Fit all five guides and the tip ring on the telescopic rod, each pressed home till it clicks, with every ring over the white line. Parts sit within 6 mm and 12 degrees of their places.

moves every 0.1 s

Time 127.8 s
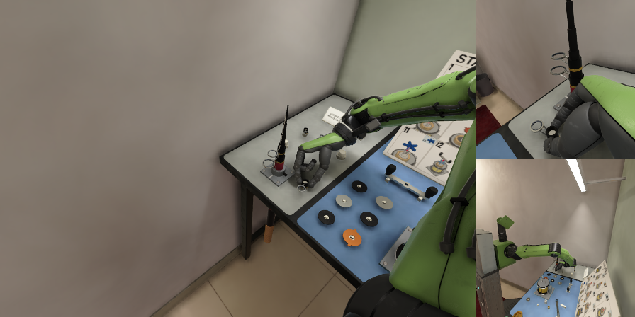C545 R543617342475573437407500537005t515533625i515562626m507543574r490541566e586538309 E473544

R500496492501499500500t501505498i501494498
R500492492501497500500t502510496i502489496m500500497r500500497
R500487492500495500500t501513496i502487496
R500480493499496500500t501513496i502489496m500500497r500500497
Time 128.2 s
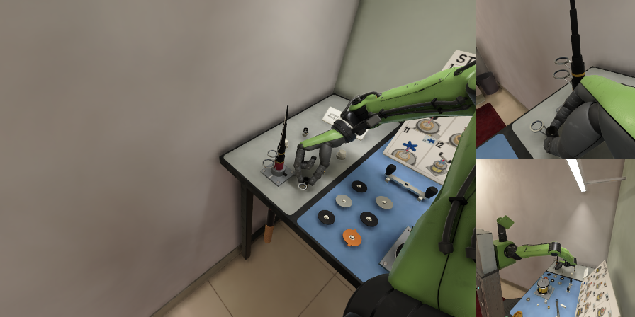C545 R543615342477574436406500533003t516534624i516560625m507544571r490541563e585537309 E473544

R500473494497498502500i502489496m500500497r500500497
R499462495496500503500m500500497
R497453497495502504500m500500497r500500497
R495447499495503503500
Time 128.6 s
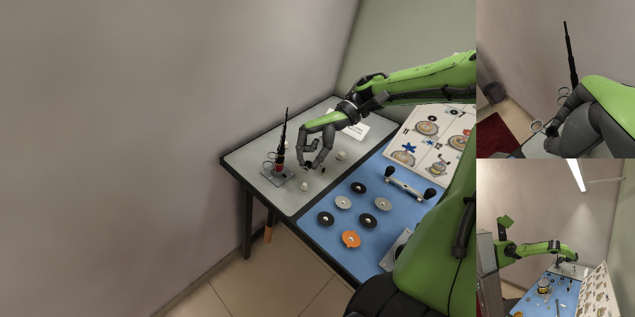C545 R542599344474569432406497533003t515534624i516560625m507544568r490541560e586533308 E473544

R493446499495504502500m500500497r500501497
R492445500497505501500
R492446501498506500500m500500497r500501498
R491447502500508499500
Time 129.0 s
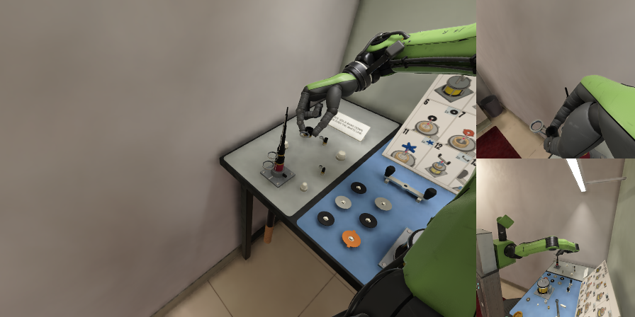C545 R538576347468566432409498541003t515534624i516560625m507544564r490542557e587526303 E473544

R488451504502509498500m500501498r500501499
R481465509504512496500
R477481513505513495500
R479494511505511496500
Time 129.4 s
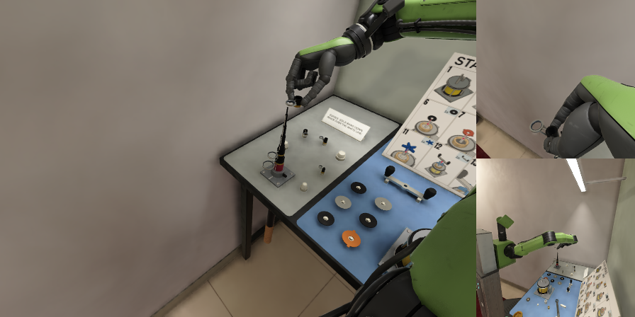C545 R530563353462572442417501555004t515534624i516560625m507545563r490543556e586517299 E473544

R485500508504508498500
hold
R498502499
hold
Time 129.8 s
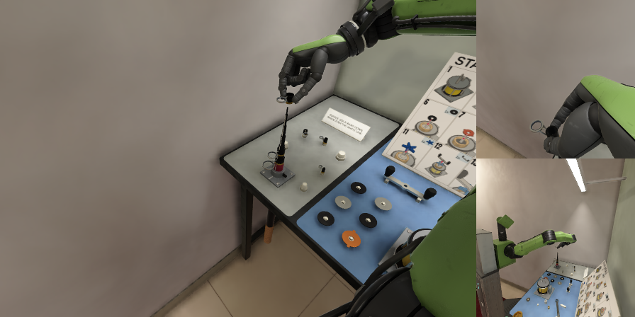C545 R528563355460574446420500559004t515534624i516560625m507545563r490543556e585515298 E473544

hold
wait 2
R499504497499500499500
R499509498499500498500t502513496
R498515498
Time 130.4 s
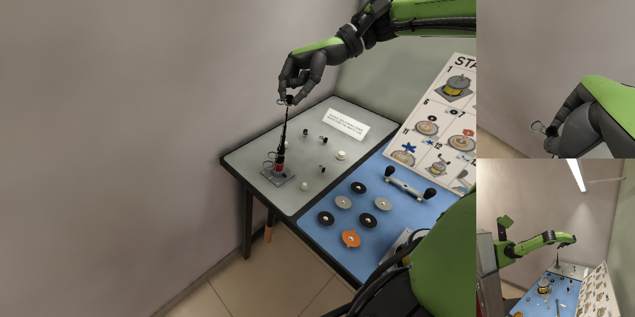C545 R528565355461574445419501559004t515534624i516560625m507545563r490543556e584515299 E473544

R499522497500499499500
R500530496
R500533497
R499530496
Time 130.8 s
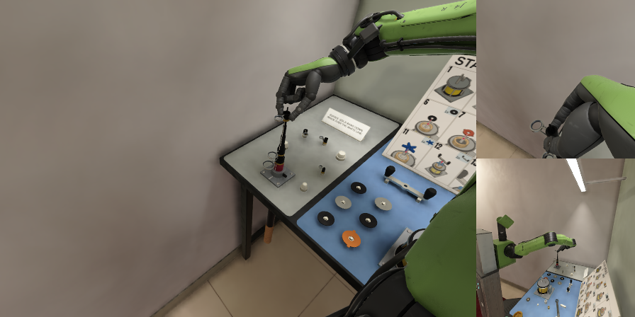C545 R528574355462574444419502558003t516534624i516561625m507545563r490543556e584519302 E473544

R499524496
R500518496
R500513496500501500500
R500507496
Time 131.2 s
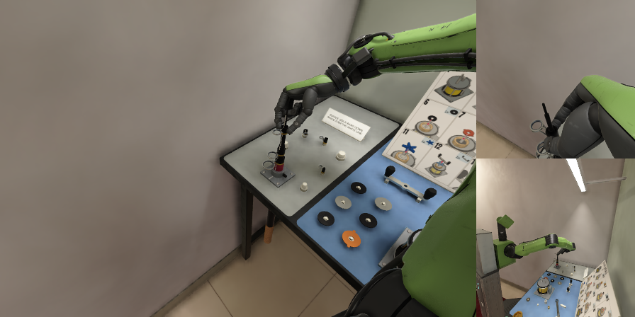C545 R528584355461574444419502559003t516534624i516561625m507545563r490543556e585522303 E473544

hold
hold
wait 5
R500501496501500500500
R500502496501500501500
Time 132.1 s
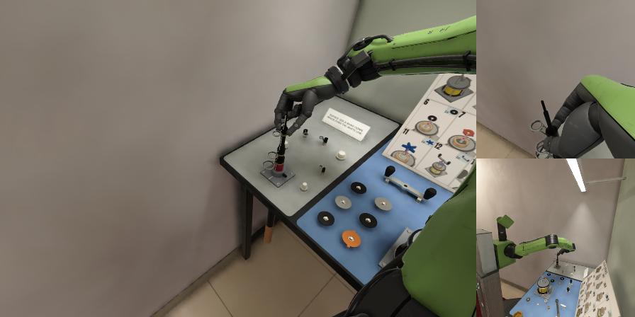C545 R528585355461574445419502559003t516534624i516561625m507545563r490543556e585523303 E473544

R500504496
R500505496
R500506496500500500500e505513501
R500506496
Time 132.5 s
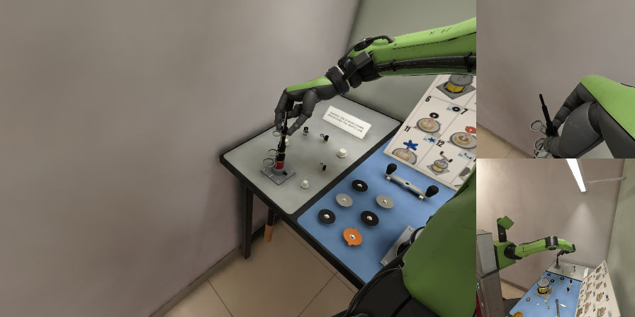C545 R528585355460574445420501559003t516534624i516561625m507545563r490543556e586523303 E473544

R500507495500501500500
R500509495500501500500
R500508496
R500508496500501500500
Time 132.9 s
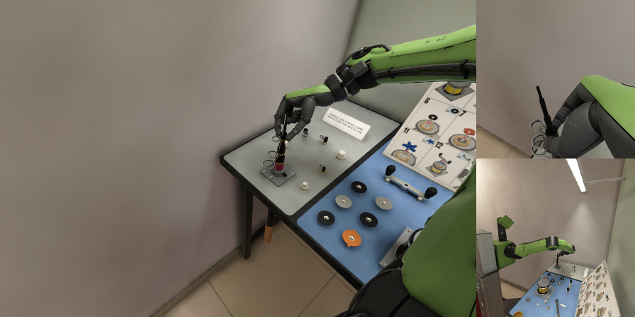C545 R528589355460574446420501560003t516534624i516561625m507545563r490543556e586525304 E473544

R500507495500501500500
R500506495
R500504496
hold
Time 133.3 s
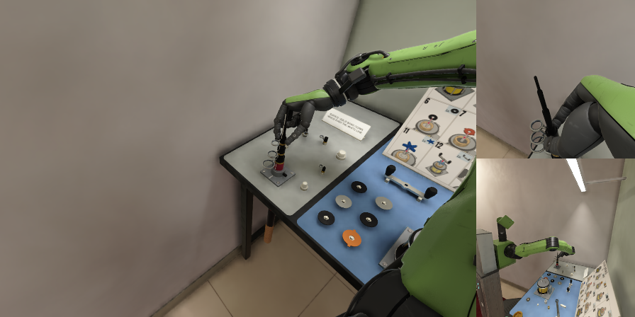C545 R528592355459574446421501561003t516534624i516561625m507545563r490543556e586526304 E473544

hold
R500499495500500500500
hold
hold
R500500496t501506498i500494498
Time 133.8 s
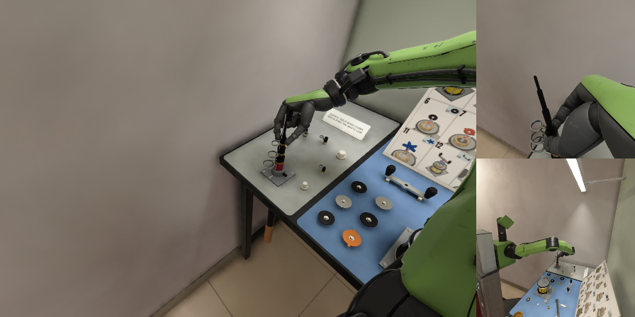C545 R528592355459574446421501561003t516534624i516561625m507545563r490543556e586526304 E473544

Rt501500500i500499500
Rt500498500i500501500
Rt500497500i501503500
Rt499497500i500504500
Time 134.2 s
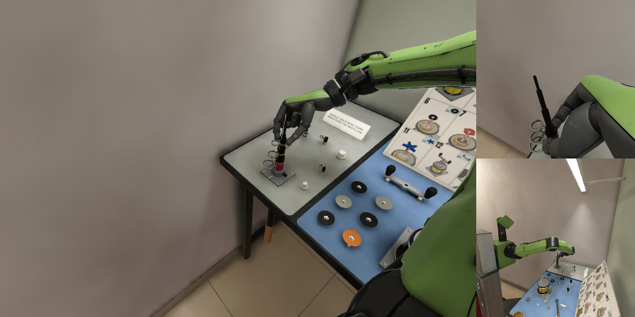C545 R528592355459574446421501561008t516531624i516563625m507545563r490543556e586526304 E473544

Rt500492500i500508500m500499503r500499502
Rt499491500i499508500m500500506r500499505
Rt499492500m499500506r500498506
Ri499503500m499500506r500498506
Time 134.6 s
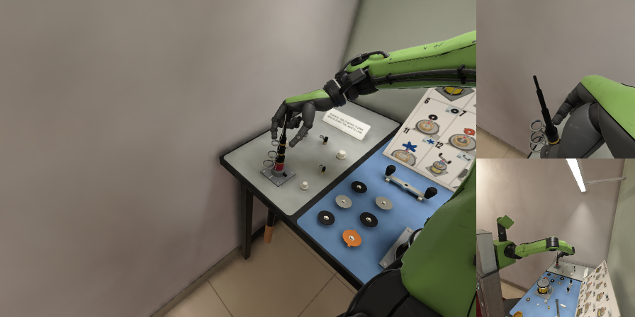C545 R528592355459574446421501561021t515522624i515571625m506544569r490541562e586526304 E473544

Rm500499505r500499505
Rm500500502
Rm500500502
Rm500500502
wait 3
